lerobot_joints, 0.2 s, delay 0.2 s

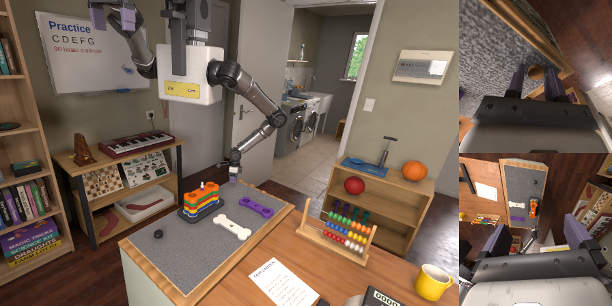R joints 124 -19 -108 21 -50 110 -138, 569 100 818, 0 0 -100, 0 -100 0, 94. L joints -49 37 -44 102 -20 -46 -10, -110 241 35, 0 0 -100, -98 -21 0, 37. Torso joints 719. Base. Camera 1116 670 763, -86 -33 -39, -38 92 6
{"right_j1.pos": 124.2, "right_j2.pos": -19.2, "right_j3.pos": -108.5, "right_j4.pos": 21.1, "right_j5.pos": -50.4, "right_j6.pos": 109.7, "right_j7.pos": -138.0, "right_grip.pos": 100, "left_j1.pos": -49.1, "left_j2.pos": 37.1, "left_j3.pos": -44.2, "left_j4.pos": 101.6, "left_j5.pos": -20.1, "left_j6.pos": -45.7, "left_j7.pos": -9.7, "left_grip.pos": 40, "t1.pos": 718.8, "forward.pos": 0.0, "left.pos": 0.0, "turn_left.pos": 0.0}

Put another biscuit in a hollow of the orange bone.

{"right_j1.pos": 124.2, "right_j2.pos": -19.2, "right_j3.pos": -108.5, "right_j4.pos": 21.1, "right_j5.pos": -50.4, "right_j6.pos": 109.7, "right_j7.pos": -138.0, "right_grip.pos": 100, "left_j1.pos": -48.3, "left_j2.pos": 36.4, "left_j3.pos": -44.3, "left_j4.pos": 99.7, "left_j5.pos": -20.0, "left_j6.pos": -44.8, "left_j7.pos": -9.7, "left_grip.pos": 40, "t1.pos": 718.9, "forward.pos": 0.1, "left.pos": 0.0, "turn_left.pos": 0.0}
